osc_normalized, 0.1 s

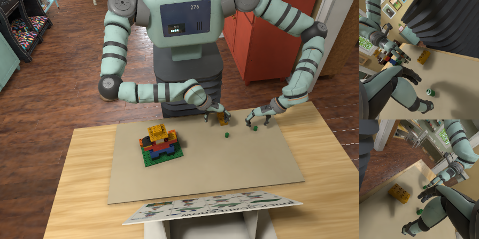R 326 83 854, 1 0 -100, 7 100 0, 68, tips 13 -1 104, 18 80 105, 3 79 105. L 359 252 836, 0 -1 -100, 16 99 -1, 51, tips 12 -7 104, 17 -71 105, 3 -71 105. Base. Camera 965 -72 1594, -67 0 -75, 9 99 -8

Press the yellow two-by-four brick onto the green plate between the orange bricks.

[-0.087, 0.082, -0.026, -0.004, -0.001, 0.076, -0.68, 0.000, 0.000, 0.000, 0.000, 0.000, 0.000, 0.000, 0.000, 0.000, 0.003, 0.004, -0.001, 0.005, 0.000, -0.001, -0.28, 0.000, 0.000, 0.000, 0.000, 0.000, 0.000, 0.000, 0.000, 0.000, 0.000, 0.000, 0.000]
